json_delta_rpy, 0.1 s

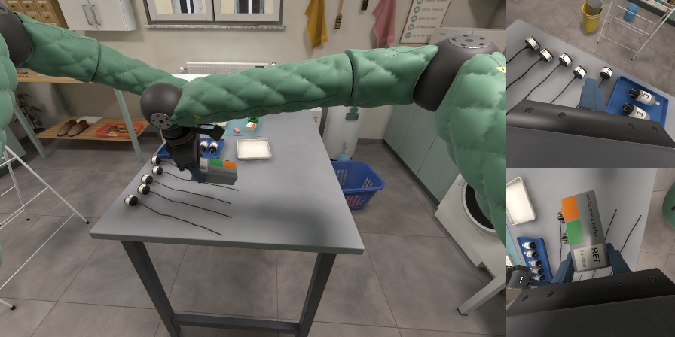R 603 264 158, 35 -7 -93, -89 -33 -31, 55. L 797 476 101, -34 65 -68, 90 43 -4, 0. Camera 151 24 502, 80 17 -57, 21 -98 0

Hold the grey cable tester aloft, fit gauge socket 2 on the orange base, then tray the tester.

{"right": {"grip": 0.41}, "left": {"position": {"x": 1.5, "y": 5.3, "z": -4.1}, "rotation": {"roll": 1.0, "pitch": 0.2, "yaw": -2.0}, "grip": 0.36}}
